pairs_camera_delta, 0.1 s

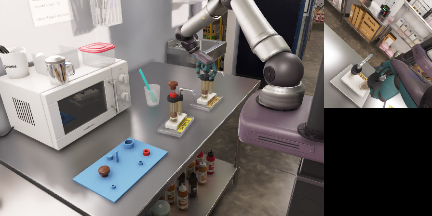R 217 -158 1374, 4 89 46, 91 16 -39, 43, tips 15 16 125, 24 75 126, 6 74 125, -10 42 56, -22 42 51. Base. Camera 660, -3 -89 -46

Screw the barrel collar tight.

position x=-1 y=+0 z=+0 rotation rx=+0.0 ry=+0.4 rz=+0.4 grip=-15 thumb thumb_x=+2 thumb_y=+13 thumb_z=-2 index index_x=-1 index_y=-7 index_z=-1 middle middle_x=+0 middle_y=-5 middle_z=-1 ring ring_x=+0 ring_y=+1 ring_z=+0 little little_x=+0 little_y=+0 little_z=+0 | base forward=+0 left=+0 turn_left=+0.0
